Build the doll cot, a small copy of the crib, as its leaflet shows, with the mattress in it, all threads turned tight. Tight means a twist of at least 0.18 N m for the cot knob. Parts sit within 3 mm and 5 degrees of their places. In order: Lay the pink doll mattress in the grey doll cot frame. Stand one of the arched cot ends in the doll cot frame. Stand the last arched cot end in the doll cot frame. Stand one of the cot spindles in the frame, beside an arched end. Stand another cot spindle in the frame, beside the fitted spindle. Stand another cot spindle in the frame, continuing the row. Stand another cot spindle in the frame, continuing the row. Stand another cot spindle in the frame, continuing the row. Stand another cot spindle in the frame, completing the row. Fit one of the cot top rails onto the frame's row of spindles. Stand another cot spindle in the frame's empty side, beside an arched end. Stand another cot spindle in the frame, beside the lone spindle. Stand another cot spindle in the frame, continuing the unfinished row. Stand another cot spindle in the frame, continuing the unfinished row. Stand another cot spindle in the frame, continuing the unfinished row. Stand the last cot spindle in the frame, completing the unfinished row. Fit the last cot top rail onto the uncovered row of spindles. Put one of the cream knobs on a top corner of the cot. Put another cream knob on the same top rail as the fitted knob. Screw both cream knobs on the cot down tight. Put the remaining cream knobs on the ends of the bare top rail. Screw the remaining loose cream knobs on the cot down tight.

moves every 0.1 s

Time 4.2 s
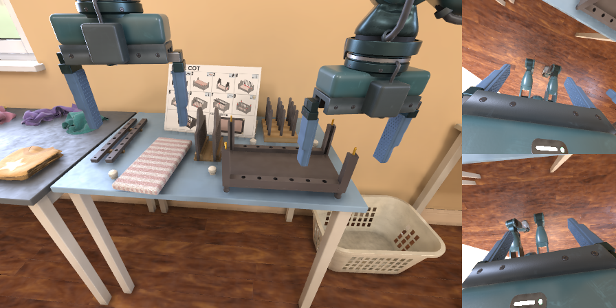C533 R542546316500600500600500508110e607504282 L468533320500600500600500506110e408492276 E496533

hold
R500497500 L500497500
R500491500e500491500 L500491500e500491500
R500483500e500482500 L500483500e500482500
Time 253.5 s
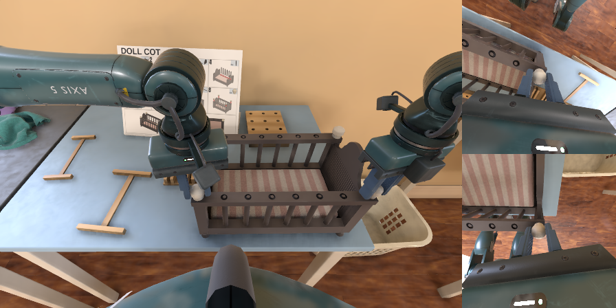C545 R567585309500600500599500516026e628530266 L485585308500600499400500491026e409527305 E500545

R500502501500556500500 L500503499500550500500
R501502501500555500500 L500503499499549500500
R501502501500555500500e500497499 L500503499499549501500
R501502501500555499500 L499503498499549501500
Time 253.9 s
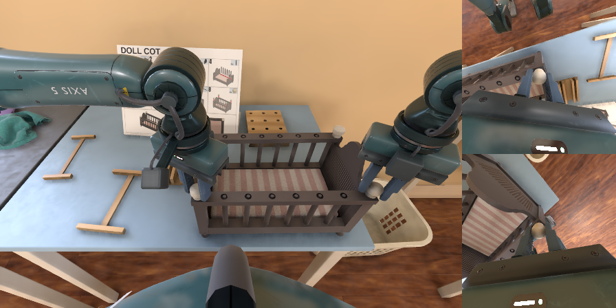C545 R567584309500600500580500440026e628529266 L485584308500600500419500558026e409529305 E500545

R501502500500555499500 L499503498499549501500
R502502500500555499500 L499503498499549500500
R502502500500555500500 L499503499499550500500
R502502500500555500500 L499503499499549501500
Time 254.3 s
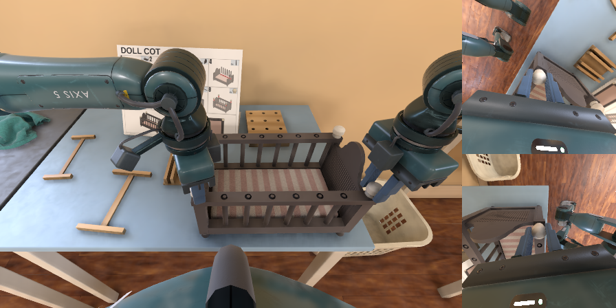C545 R567585309500600500522500402026e628530266 L485585308500600500467500594026e409531305 E500545

R501502500500555499500e500497499 L499503499500549501500e501501501
R501502500500555499500 L499503499499549501500
R501502499500555499500 L499503499499549501500
R501502499500555499500 L499503499499549501500
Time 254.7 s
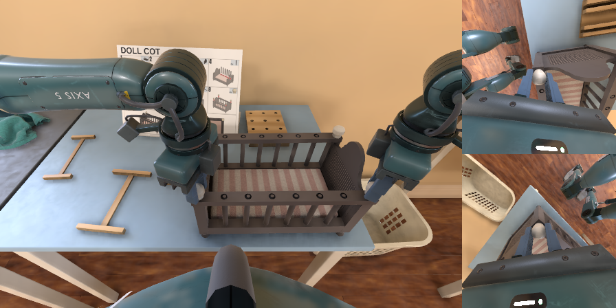C545 R567585309500600500437500422025e628529266 L485585308500600500545500589025e409532305 E500545

R501502499500555499500e501499499 L499503499499549501500
R501502499500555500500 L498503499499550501500
R501502499500555500500 L498503499499549501500
R501502499500555499500e500498500 L498503499499549501500
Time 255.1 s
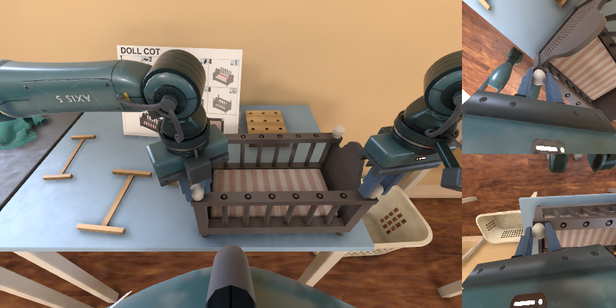C545 R567585309499600500402499482025e628529266 L485585308500600501589500546025e409534305 E500545

R501502499499554499500 L498503499500549501500
R501502499499555499500 L498503499500549501500
R501502499500555500500e499497499 L498503499499549502500
R501502499500555499500 L497503500499549502500
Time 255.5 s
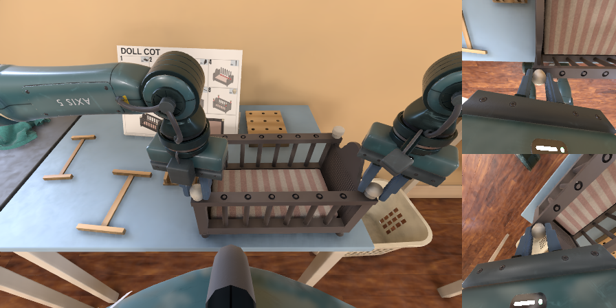C545 R567585309499600500424499565025e628528266 L485585308501600501595500470025e409535305 E500545

R501502499500555499500 L497503500499549501500e498501499
R501502499499555500500 L497503500500549501500
R501502499499555500500 L498503500500549502500
R501502499500552500500 L498503500500546502500
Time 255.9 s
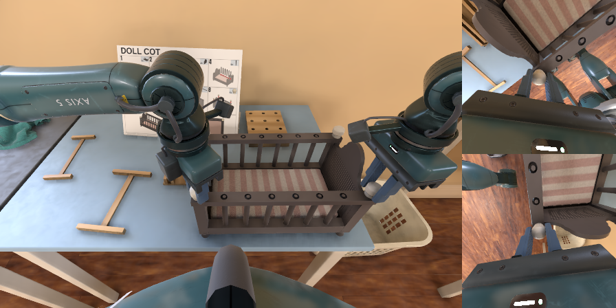C545 R567585309499600500494500600025e628527266 L485585308501600501553500415026e409536305 E500545

R501502499500533499500 L498503500500530501500
R501502500499513500500
R501502500499502500500
hold
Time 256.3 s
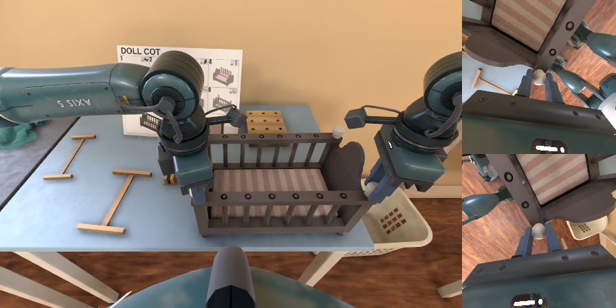C545 R567585309499600500524500597025e628528266 L485585308501600501529501404025e409537306 E500545

R501502500500499499510 L498502501500500501510
L498502501500499501500
R501502500500494500500 L498502500500495501500
R500500500500476500500 L499500500500477500500
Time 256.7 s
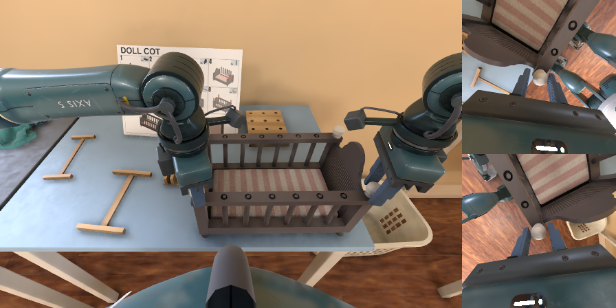C545 R567585309500600500521500598035e628528265 L484586308500600501532501405035e409537305 E500545

R500499499500458500500e499497500 L500500500500458500500
R500500500500449500500 L500500500500448500500
R500500500500447500500 L500500500500447500500
R500500500500448500500 L500499500500447499500e499494499
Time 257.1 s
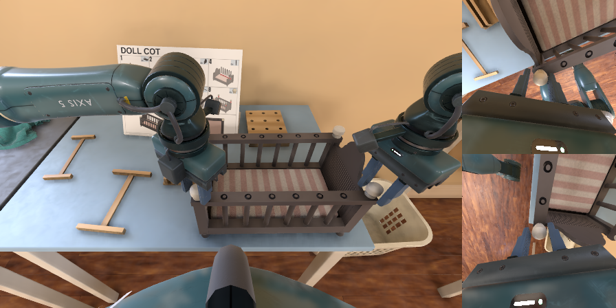C545 R567585309500600500455500589035e628528266 L484585308500600501585501447035e409536305 E500545

R500500500500448500500 L500500500500447499500
R500500500500447500500e500499500 L500500500500447500500
R500499500500447500500 L500500500500447500500
R500499500500447500500 L500500499501446500500
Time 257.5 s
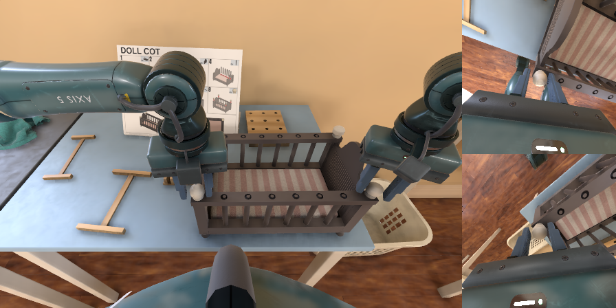C545 R567585309500600500405500532035e628528266 L484585308499600500598501521035e409534305 E500545

R500500500499447500500 L500500499501446500500
R500500500500447500500 L501499500500446499500
R500500500500447500500e500500500 L500500500500447499500
R500500500500447500500 L500500500500446500500
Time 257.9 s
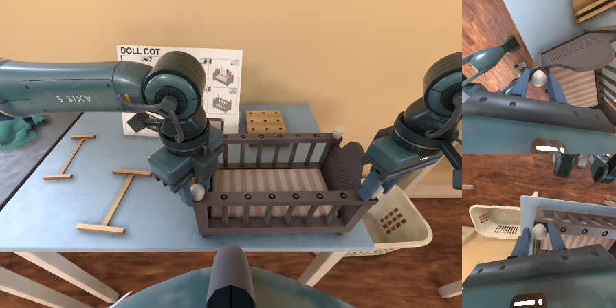C545 R567585309500600500410500457035e628529266 L484585308499600500554500584035e409533305 E500545

R500500500500447500500 L500500500500447500500
R500500500500447500500e500499500 L500500500500447500500e500494499
R500500500499447500500 L500499500501446500500
R499500500499448500500 L500499500501446500500
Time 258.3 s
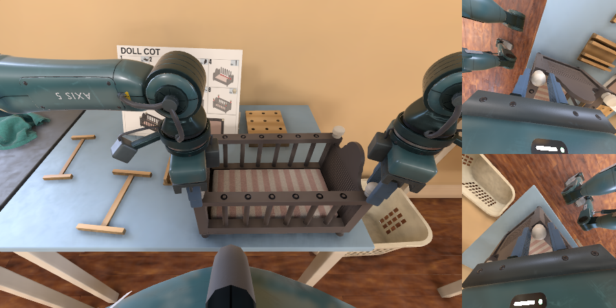C545 R567585309500600500466500406035e628529266 L484585308499600499478500598035e409531305 E500545

R500500500500448501500 L500500499500447499500
R500500500500447501500 L500500500500447499500
R500500500500447500500e500498500 L500500500500447500500e501494499
R500500500500447500500 L500500500500446500500
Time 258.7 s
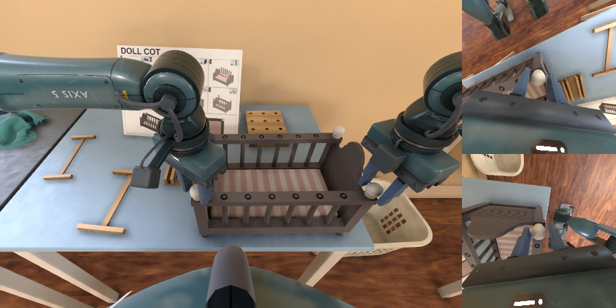C545 R567585309500600500541500409035e628530266 L484585308500600499416501554035e409529305 E500545

R500499500500447500500 L500500500500447500500
R500500500500447500500 L500499500500446500500
R500500500500447500500 L500500500501446500500e501493499
R500500500499447500500 L500500500501446500500
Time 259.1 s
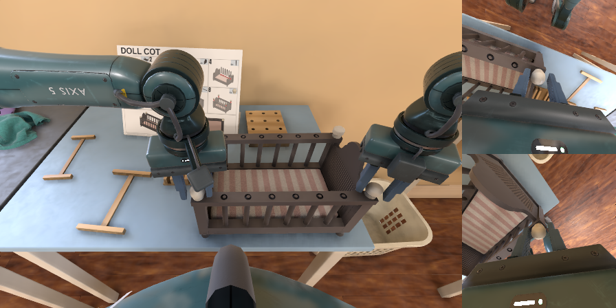C545 R567585309500600500593500463035e628530266 L484585307500600499402500479035e409527304 E500545

R500500500500447500500e499497500 L501500500500447499500
R500500500500447500500 L500499500500447499500
R500499500500450500487 L500500500500450500487e501492499
R500500500500469500500 L500500500500469500500
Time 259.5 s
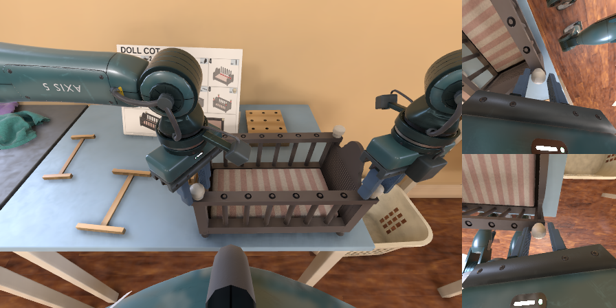C545 R567584309500600500593500537032e628530266 L484585308501600500444501417033e409525304 E500545

R500500500500493500500 L500500500500493500500
R500501500500522500500 L499500499500522500500
R500501500500544500500 L499500499499545501500
R501501500500554500495 L499500499499556501495
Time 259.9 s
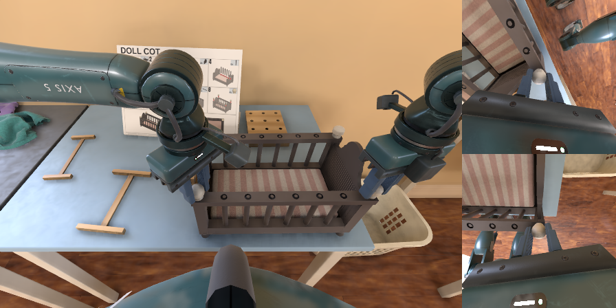C545 R567584309500600500599500516026e628530266 L484585308501600500427501432026e409525304 E500545

R501501500500555500500 L499500499500558501500
R501501500500556499500e500497500 L499500499500558500500
R501501500500556499500 L499500499500558501500
R501501500500556500500 L498500498499558501500
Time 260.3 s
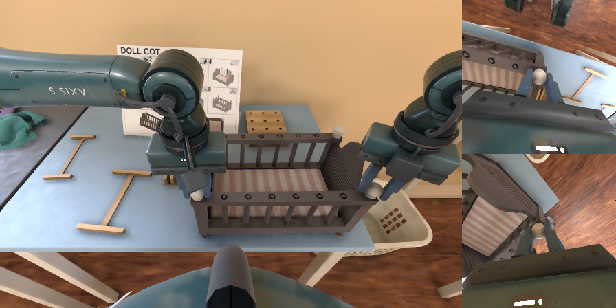C545 R567585309500600500580500440026e628529266 L485585308501600500400501507026e409528304 E500545

R501501500500555500500 L498500498499558501500e499502500
R501501500500555499500 L498501499500557501500
R501501500500555499500e500497500 L498501499500557501500
R501501500500556499500 L498501499500559501500
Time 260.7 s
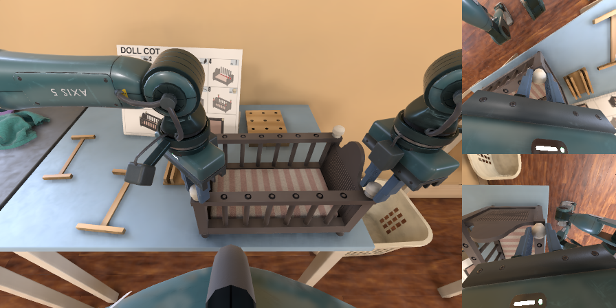C545 R567584309500600500514500401026e628529266 L485585308501600500437501578026e409529305 E500545

R501501500500556499500 L497501499500559502500
R501501499500556500500 L497501499500558502500
R501501499500556500500e500497498 L498501500499558501500
R501501499500556499500 L498501500499558501500
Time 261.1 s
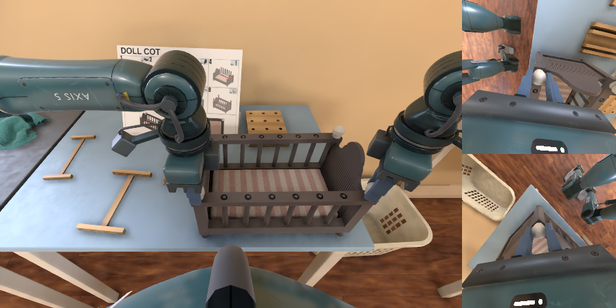C545 R567585309499600500438500422026e628529266 L485585307500600500516500599026e409532305 E500545

R501501499499556499500 L499501500500558501500
R501501499500555500500 L499501500500557501500
R501501499500555500500 L499501499500557501500e499501500
R501501499500556500500 L499501499500558501500
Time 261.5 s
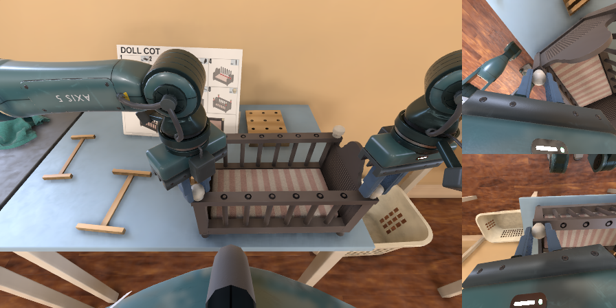C545 R567584309499600501400500490026e628528266 L485585308500600501583500555025e409533305 E500545

R501501499499555499500 L499501499499558501500
R501501499499555499500e500496500 L499501499499558501500
R501501499500555500500 L498501499499557501500
R501501499500556500500 L498501499500558501500
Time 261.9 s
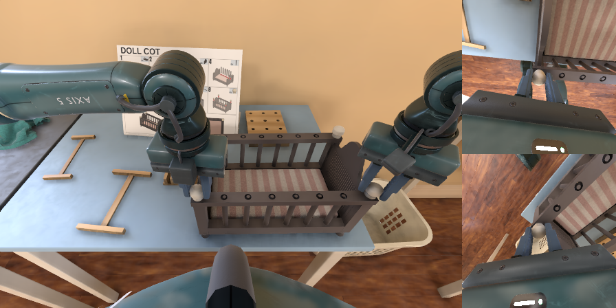C545 R567585309499600500424499565026e628528266 L485585308501600501597499476025e409535305 E500545

R501501499500555499500 L498501499500558502500
R501501499500555499500 L498501499500558502500
R501501499500552500500e500498499 L497501499500554501500
R501501499499534500500 L497501499500535501500
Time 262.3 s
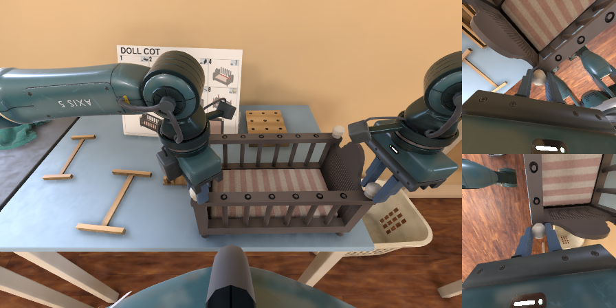C545 R567585309500600501492499600026e628528265 L485585308502600501550500413025e409537305 E500545

hold
hold
hold
R501501500500499499510 L497501500500500501510
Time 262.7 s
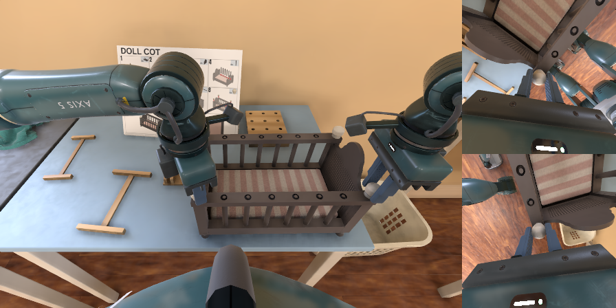C545 R567585309499600500503500600026e628528266 L485585308502600501540500408025e409537305 E500545

R501501500500495499509 L497501500500495501500
R500500500500476500500 L498500500500476501500
R500500500500457500500 L500500500500456500500e500494500
R500500500499447500500 L501500500500446500500
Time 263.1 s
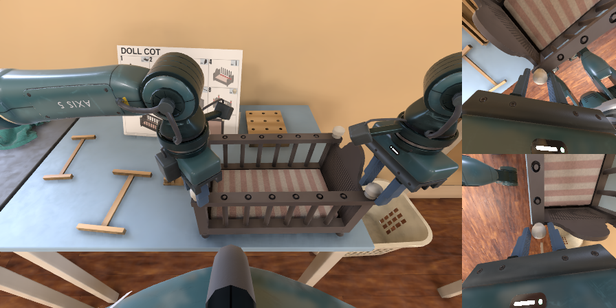C545 R567585309500600500470500596035e628528266 L484585308500600501568501426035e409536305 E500545

R500500500499446500500e500498500 L500500500500444500500
R499500500500445500500 L500500500500443500500
R499500500500445500500 L500500500500444499500
R500500499500444500500 L500500500500443499500
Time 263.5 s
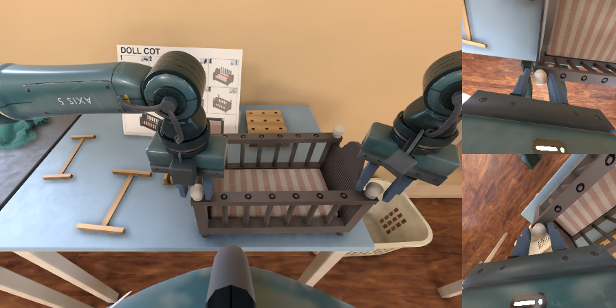C545 R567585309500600500411500546035e628528266 L484585308500600501600501499035e409535305 E500545

R501500500500445501500 L500500500500443500500e501494500
R500500500500445501500 L500500500500443500500
R500500500500446500500e500499500 L500500500501444500500
R500500500500445500500 L500500500500444500500
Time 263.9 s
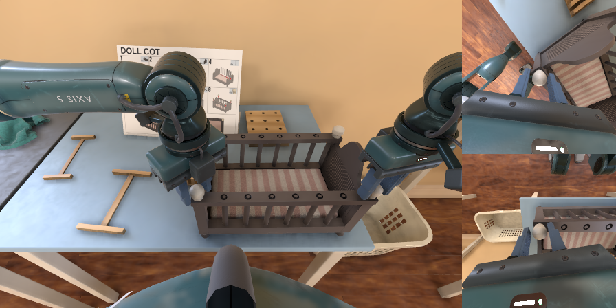C545 R567585309500600500405500468035e628529266 L484585308499600500568501573035e409533305 E500545

R500500500500445500500 L500499499500444499500
R500501500500446500500 L500500499500443499500
R500500500500445500500e500499500 L500500500501443500500e499494499
R500500500499445500500 L500500500500444500500
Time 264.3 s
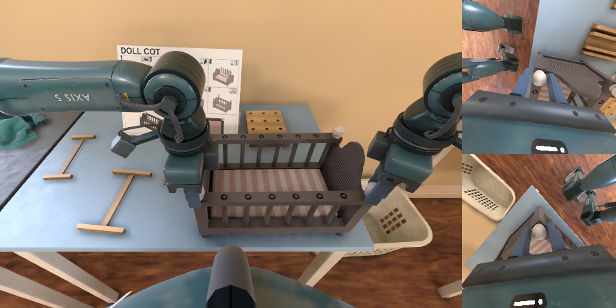C545 R567585309500600500457500410035e628529266 L484585307499600499492500600035e409532305 E500545

R500500500500445500500 L500500500500444500500
R500500500500445500500 L500500500500443500500
R500500500500446500500e500500500 L500500500500444500500
R500500500499446500500 L500500500501444500500
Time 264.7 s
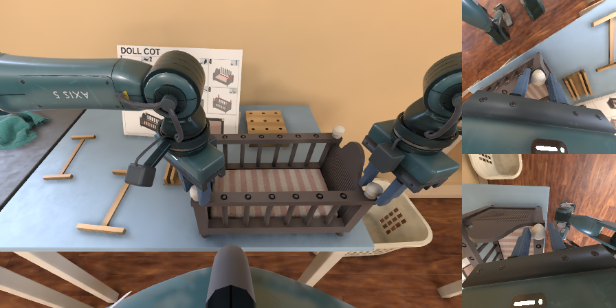C545 R567585309500600500535500406035e628530266 L484585307500600499422501562035e409530305 E500545

R500500500499445500500 L500500500501443500500e500493499
R500500500500445500500 L501500500500443499500
R500500500500445501500 L501500500500444499500
R500500500500445500500e500499500 L500500500500443500500e501494499
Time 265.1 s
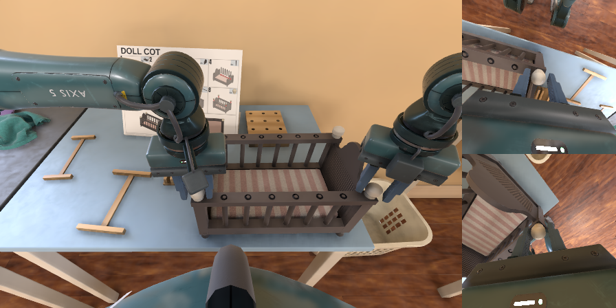C545 R567585309500600500592500460035e628531266 L484585307501600499401501485035e409528304 E500545

R500500500500445500500 L500500500500443500500
R500500500500446500500 L500500500500444500500
R500500500499449500488 L499500500500448500487
R500500500500468500500 L500500500500467500500
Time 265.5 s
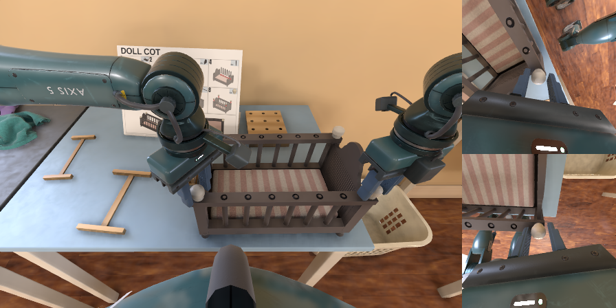C545 R567585309500600500593500536035e628531266 L484585307501600500443500418035e409526304 E500545

R500500500500493500500 L500500500500493500500e500496499
R500500500500522500500e499496500 L500500499500522500500
R500500500500543500500 L500500499500545500500
R500500500500554499495 L500500499500556500495
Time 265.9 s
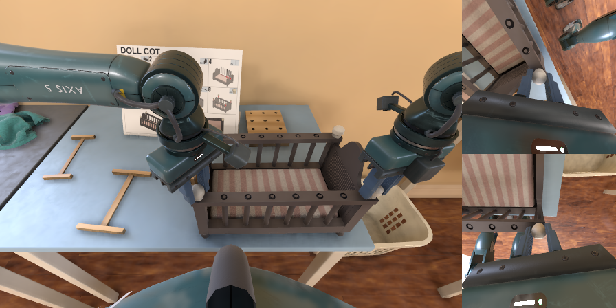C545 R567585309500600500599500516026e628530266 L484585308501600500426501432026e409526304 E500545

R501500500500555499500 L499500499500557501500
R501500500500555500500 L499500499500557501500
R501500500501555500500e499496499 L499500499499558501500
R501500500500555499500 L499500499499558501500
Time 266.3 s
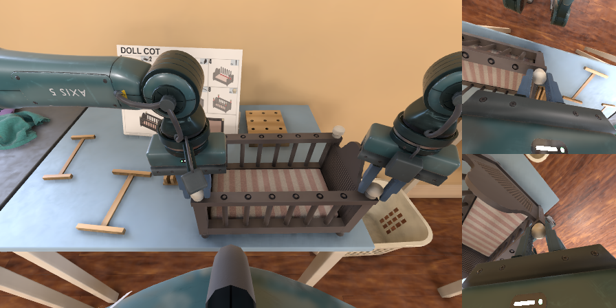C545 R567585309500600500580500440026e628530266 L485585308501600500400501508026e409528304 E500545

R501500500500556499500 L498500499500558501500
R501500500500555499500 L498500499500558501500e499501500
R501500500500555499500 L498501499500558501500
R501500500500555500500 L498501499500558501500
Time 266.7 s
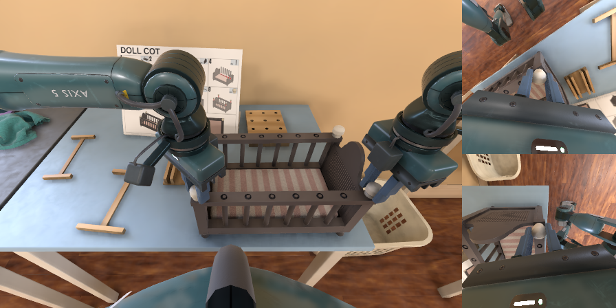C545 R567585309500600500512500401026e628529266 L485585308501600500439501579026e409530305 E500545

R501500500500555500500e501497498 L498501500500557501500
R501500499500555499500 L498501500500557501500
R501500499500555499500 L498501500500558501500
R501500500500554499500 L498501500500557502500
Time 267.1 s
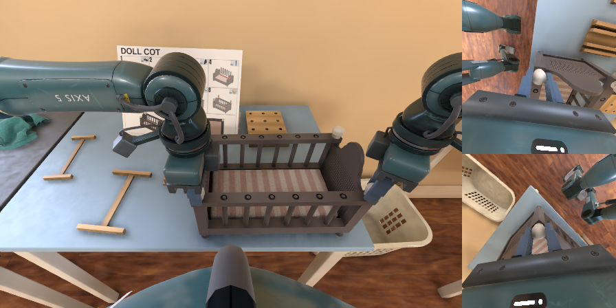C545 R567585309500600500437500422026e628529266 L485585307500600500516500599025e409532305 E500545

R501500500500555500500 L498501500500558502500
R501500500500555500500e500496498 L498501500500557501500
R501500500500556499500 L498501500499558501500
R501500500500555499500 L498501500499557501500
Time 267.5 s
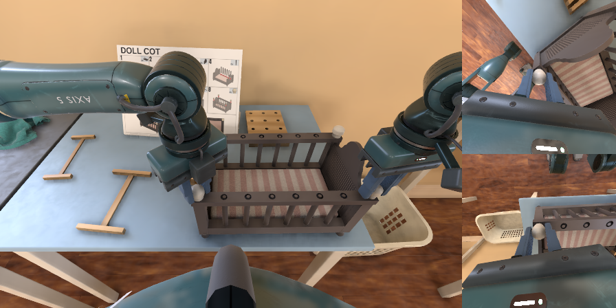C545 R567585309499600500400499491025e628528266 L485585307500600501584500555025e409534305 E500545

R501500500500555499500 L498501500500558501500e500502500
R501500500500554499500 L498501500500557501500
R501500500500555499500 L498501500500557501500
R501500500500555499500 L498501500500557501500
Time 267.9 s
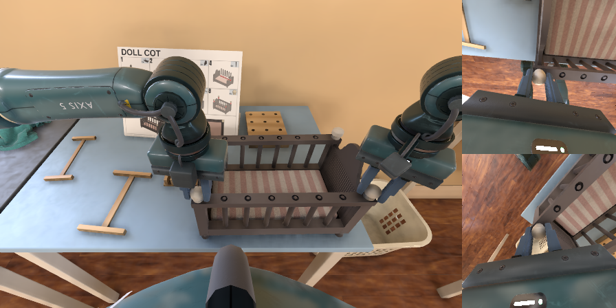C545 R567586309500600500424500565025e628529266 L485586307501600501597500476025e409536305 E500545

R501500500500555499500 L498501500500558501500
R501500500500555499500 L498501500500558501500
R501500500500551500500 L498501500500554502500
R501500500500533500500 L498501500500535501500
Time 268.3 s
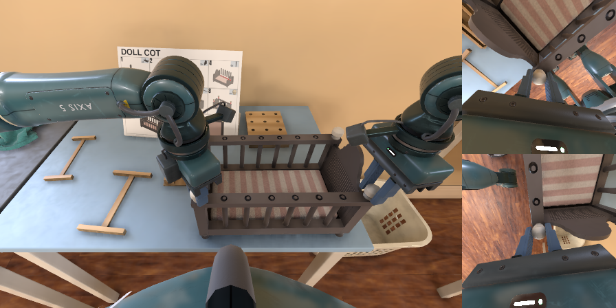C545 R567586309500600500492500600025e628529266 L485586307501600500549500413025e409538305 E500545

R501500500500513500500 L498501500500514501500
hold
hold
R501500500500499499510 L498501500500499501510
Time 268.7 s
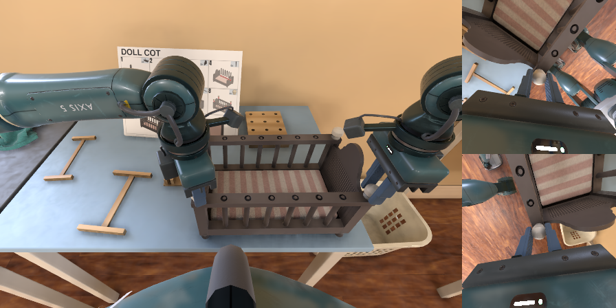C545 R567586309499600500504500600025e628529266 L485586307501600500538500407025e409538305 E500545

R501500500500494499500 L498501500500495501500
R501500500500477500500 L499500501500477500500
R501500499500460500500 L500500500501459500500
R500500499500451500500 L500500500501450500500
